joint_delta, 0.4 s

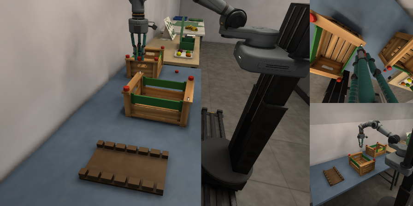R joints 10 -24 54 56 -23 83 -83, 683 98 1046, -1 1 -100, 96 -28 -1, 28. Torso joints 873. Base. Camera 396 977 1361, 17 -81 -56, -97 -23 3

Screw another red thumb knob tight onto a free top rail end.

R510486514519517454510473 B500500500
